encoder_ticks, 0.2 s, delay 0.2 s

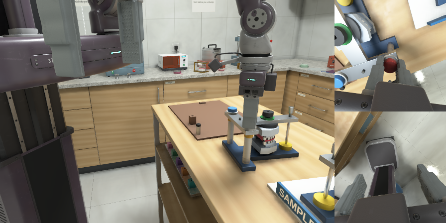R joints -8 6 8 135 0 31 8, 315 -152 1165, 0 0 -100, 0 -100 0, 94. L joints -2 40 24 96 0 19 3, 447 173 988, 1 0 -100, 1 -100 0, 24. Torso joints 875. Base. Camera 489 -351 1187, -42 85 -33, 90 44 -3
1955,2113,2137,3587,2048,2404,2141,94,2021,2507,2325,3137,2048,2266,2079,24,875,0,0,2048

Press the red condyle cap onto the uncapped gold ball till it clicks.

1955,2115,2136,3584,2048,2406,2141,94,2022,2521,2326,3127,2050,2262,2078,0,875,0,0,2048
